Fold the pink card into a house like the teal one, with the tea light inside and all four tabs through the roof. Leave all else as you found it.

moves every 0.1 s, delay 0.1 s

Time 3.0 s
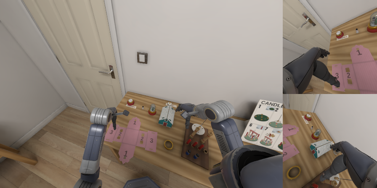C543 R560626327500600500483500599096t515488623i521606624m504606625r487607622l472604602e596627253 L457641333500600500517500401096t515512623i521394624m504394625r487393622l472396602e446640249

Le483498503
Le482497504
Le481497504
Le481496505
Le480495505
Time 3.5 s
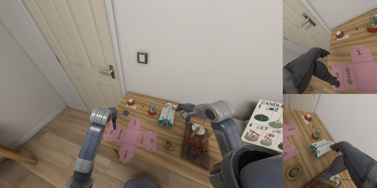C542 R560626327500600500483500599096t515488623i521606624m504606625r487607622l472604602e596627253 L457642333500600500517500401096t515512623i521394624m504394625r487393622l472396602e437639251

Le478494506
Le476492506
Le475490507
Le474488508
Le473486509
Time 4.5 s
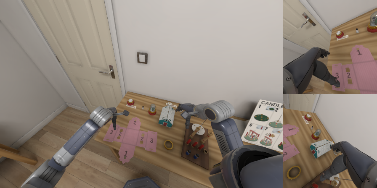C542 R560626327500600500483500599096t515488623i521606624m504606625r487607622l472604602e596627253 L457642333500600500517500401096t515512623i521394624m504394625r487393622l472396602e409625259

hold
hold
Re505496500
Re516487497
Re525479495
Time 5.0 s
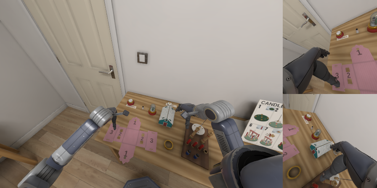C542 R560626327500600500483500599096t515488623i521606624m504606625r487607622l472604602e597626253 L457641333500600500517500401096t515512623i521394624m504394625r487393622l472396602e407623260

Re527474494
Re526471494
Re525469495
Re524467496
R499499499e522465497
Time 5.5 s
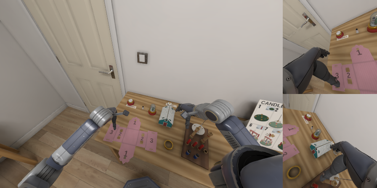C542 R560626327500600500483500599096t515488623i521606624m504606625r487607622l472604602e611612250 L457641333500600500517500401096t515512623i521394624m504394625r487393622l472396602e407623260

Re520463497
Re517463499
Re511476499
hold
hold
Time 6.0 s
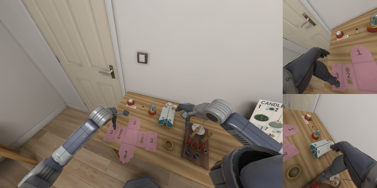C542 R560626327500600500483500599096t515488623i521606624m504606625r487607622l472604602e621594248 L457641333500600500517500401096t515512623i521394624m504394625r487393622l472396602e407623260

hold
L499499499
R500498499e502502504 Le498503505
Re503505506 Le497506509
Re503506507 Le498508510
R499499499e503506507 Le499508510
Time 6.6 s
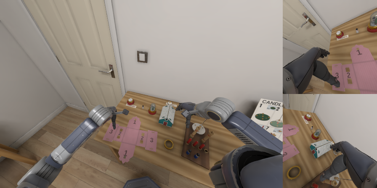C542 R560623327500600500483500599096t515488623i521606624m504606625r487607622l472604602e621592249 L457639333500600500517500401096t515512623i521394624m504394625r487393622l472396602e406622262

Re503506507 Le499509510
Re502506506 Le499507509
R500500499e501505505 L500500498e499505507
Le500503504
hold
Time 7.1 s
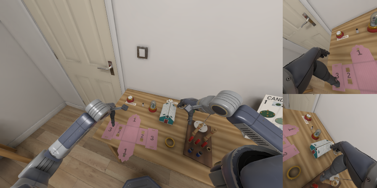C542 R560615327500600500483500599096t515488623i521606624m504606625r487607622l472604602e622587252 L457631333500600500517500401096t515512623i521394624m504394625r487393622l472396602e406618267

hold
L499500499
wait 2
Rm500499500
Ri498500500m500485500r500492501l500499501
R499499498i496500500m500453485r500462496l502480507
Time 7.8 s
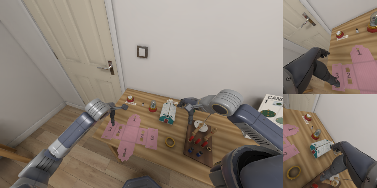C542 R561614327500600500483500599096t515488623i521606624m504605625r487606622l472604602e623587252 L457630333500600500517500401096t515512623i521394624m504394625r487393622l472396602e406618267

Ri495500500m501445465r502437471l505448498
Rm502459453r502447450l507438471
Ri498500500m502483465r502475452l505460452
Rr501496473l502487464
Rm501499495l500500483
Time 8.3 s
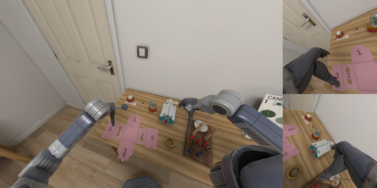C542 R560614326500600500483500599072t515488623i516605624m506544577r489540571l479538569e623587252 L457630333500600500517500401096t515512623i521394624m504394625r487393622l472396602e406618267

hold
R491504495500499500500t500508501i500492501m500500499r500500499l500501497 L499503497500504500500t500492501i500508501m500508500r500508500l500506503
R475514488501496500500t500512501i500489501 L497510495500512500500t500489501i500512501m500512500r500512500l500509505
R463521483501494500500t500513501i500488501 L496514493500517500500t500488501i500513501m500512500r500512500
R458522481501494500500t500511497i500487491e493514521 L496515492500518500500t500488500i500511500m500512500r500512500l501506503
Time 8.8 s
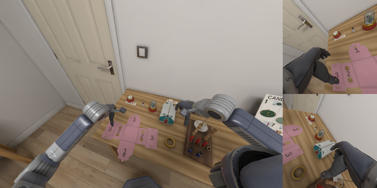C542 R553619323500600500479500598058t515497624i516596625m506544574r490540566l478539560e622589254 L456633332500600499505499400084t515503624i521405626m504403625r488403622l472402606e404619263

R457523480501494500500t500511491i500486486l501500500e491514526 L496515492500518499500t500496500i500501500m500501500r500506500l501505502
R457524480501493501500t501513483i501488484 L496514493500518499500t500486500i500506500m500504500r500506500l501507502
R457524481501493501500i500497493 L497514493500518500500t500499500i500499500m500501500
R458523481501494500500i500497496 L497515493500518500500t500488500i500506500m500505500l500503501
R458523480502494500500t499501500i500499499 L496516493500518500500t500502500i500502500e492499483
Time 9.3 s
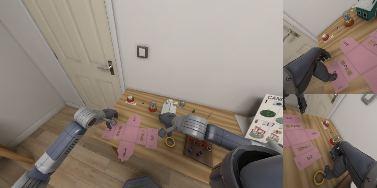C542 R530632313499600502467498594031t517515608i516579610m506544574r490540566l479539560e615599268 L455642328500600499470499404064t515491625i521412626m504411625r488413622l473412609e401623251

R458524480502493501500t499506500i501493497m500500498r500500498l500500498 L496515492500518500500t500492500i500503500
R458524481501493501500t500503499i500499500m500500499r500500499l500500499e467524526 L496514492500517500500t500505500i500500499m500502500
R458523481501494500500t501508497i501494498m500500498r500501498l500500498e463524526 L497515492500517500500m500501500
R458523481501494500500t500498499i499503500m500500501r500500501l500500501e461525520 L497515493500518500500i500499500
R459524481501494501500i500503500e462524513 L496515493500518500500
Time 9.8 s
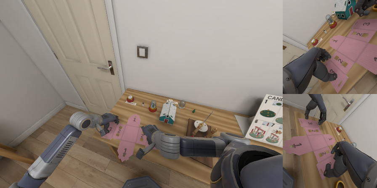C542 R506646303498600504456496590022t516522606i517573607m506544573r490540565l479539558e598613284 L453651324499600499440499420061t515491625i521415625m504414625r488413622l473412610e398623243

R460523481501494501500e463522508 L497511494500514500500
R462522482501494500500t500498500 L499505497500507500500
R467519484501494500500
R473515487501495501500
R482510492
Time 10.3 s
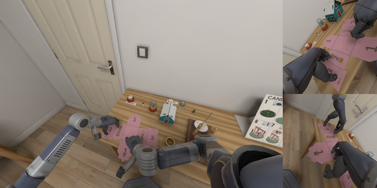C542 R486658293497600505446494584028t516517607i516577607m506544574r490540566l479539560e578625287 L452655323499600499428499431063t515492625i521414625m504414625r488413622l473412610e396621241

R493504496
hold
hold
hold
hold
hold
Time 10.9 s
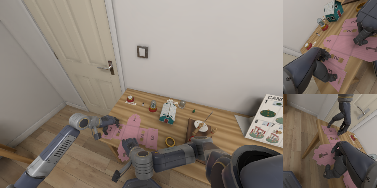C542 R482659292497600506445493583028t516517607i516577607m506544574r490540566l479539560e573627286 L452655323499600499428499431063t515492625i521414625m504414625r488413622l473412610e396621241

hold
hold
hold
L501499498
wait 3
L501504499
L501511499
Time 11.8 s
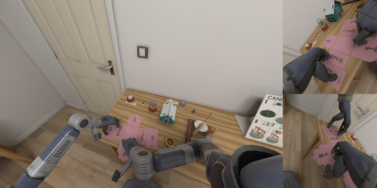C542 R482659292497600506445493583028t516517607i516577607m506544574r490540566l479539560e573627287 L452655323499600499428499431063t515492625i521414625m504414625r488413622l473412610e396621241

L501516499
L502518498
L502515498
L501510499
L500511498
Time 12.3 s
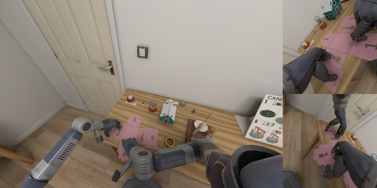C542 R482659292497600506445493583028t516517607i516577607m506544574r490540566l479539560e573627287 L453661323500600500428500431062t515492625i521415625m504415625r488413622l473412610e399624239

L500511498498501501500
hold
L499511498m500498501
Lt500499500
L499510498
hold
Li501499500m500497501
Lt500499500
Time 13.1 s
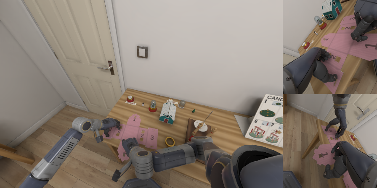C542 R482659292497600506445493583028t516517607i516577607m506544574r490540566l479539560e573627287 L452661323500600500428500431062t515492624i521415625m504415625r488413622l473412610e398624240

hold
Lm500497502
R500502500 Lt500499500
R501507499500499501500
R501511499 Lt500498500i500499501
R500513500
R500512501 L500510498m500496502
R500509501
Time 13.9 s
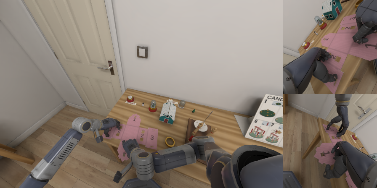C542 R482664292496600506444493583028t516517607i516577607m506544574r490540566l479539560e575626287 L452661323500600500428501431062t515492624i521415626m504415625r488413622l473412610e398624239

R499505502
R498502504
R497501505
R497501505i499501501
R498500504
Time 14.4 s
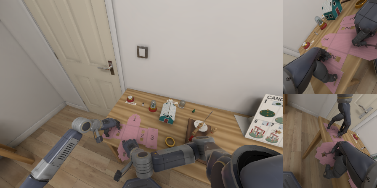C542 R481666294496600506444493583028t516517607i517576607m506544574r490540566l479539560e575627287 L452661323501600501428501431062t515492624i521415626m504415625r488413622l473412610e399624239

hold
R499499503i499501501 Li501499500
R499497503t500502499
R499495503 Lt500498501m500495502
R499492503i500500499
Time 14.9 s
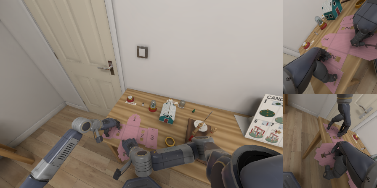C542 R481666294496600505444493583030t516515607i516577608m506544574r490540566l479539560e574627287 L452661324500600501428501431062t515492624i521415626m504415625r488413622l473412610e398624239

R499489504t500503498 Li500499499m499495501
R500487505 L500511499
R500486508t499504498 Lt500499500
R500485510 L500511499m500495502
R501484512 Li500501501
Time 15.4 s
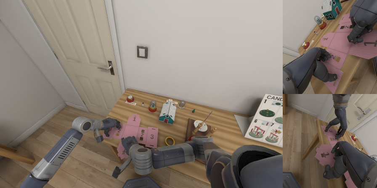C542 R481660295496600505444493583030t517516607i516577607m506544574r490540566l479539560e573627288 L452661324500600500428500431062t515492625i521414625m503415625r488413622l473412610e398624240

R501485514 Lm501495502
R502487516
R502489518t498503498
R503491514502501500500
R506493508503501501500
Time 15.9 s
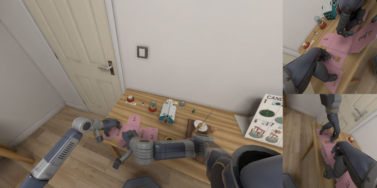C542 R482652301496600505444493583028t516517606i516577607m506544574r490540566l479539560e573625290 L452661324500600500428500431062t515492625i521414626m503415625r488413622l473412610e398624240

R506495503503500502500 Lt501499500m501494502
Li499501500m501494502
Rt500499500
Rt500497501
Rt501497501 L500510498m501493502
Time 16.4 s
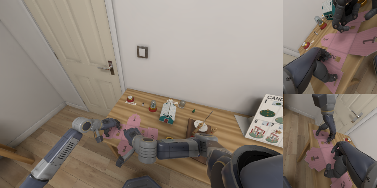C542 R484649303494599509445489583026t515520605i516577607m506544574r490540566l479539560e576624289 L452661323500600500428500431062t515492625i521415626m504415625r488413622l473412610e398624240

Lt500498500
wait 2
R500509489505500503500e505500497 Lm501493502
R498518478509500506500e508501494 Lm501492502
R498522477508500506500e505501494
R497523483506500504500
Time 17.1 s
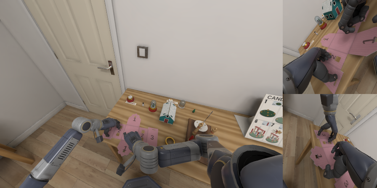C542 R484653298489598516445481582028t516517606i516577607m506544574r490540566l479539560e578624288 L453661323500600500428500431062t515492624i521414626m504415625r488413622l473412610e399624239

R493516491504500502500 Li499501500
R489506497
R484497499 L500511498i499501499
R481490500 Lt499498500
R484484503
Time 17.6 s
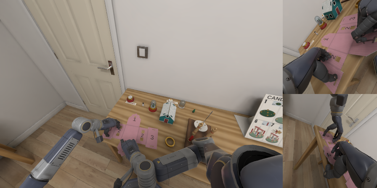C542 R478659293486596522446474580028t516517606i516577607m506544574r490540566l479539560e574628285 L452661323500600501428500431062t515492624i520415625m504415625r488413622l473412610e399624239

R488478508 Lm500492502
R494474517499500500500 Lt499499500i501499501
R501474524497500499500
R505477530497500498500
R506483534497500498500e500490516
